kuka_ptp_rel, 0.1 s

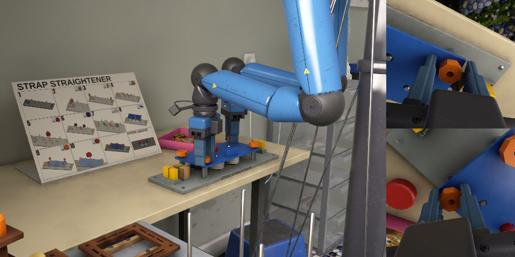R joints -32 -12 117 0 -105 170, 315 -69 56, 0 0 -100, -67 74 0, 27. L joints -12 -21 124 0 -103 -170, 295 171 55, 0 0 -100, 3 100 0, 39. Torso joints 686. Base. Camera -185 1143 404, 46 -86 -24, -88 -47 0

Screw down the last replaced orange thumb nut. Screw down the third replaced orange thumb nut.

R: GRIP(37.5)
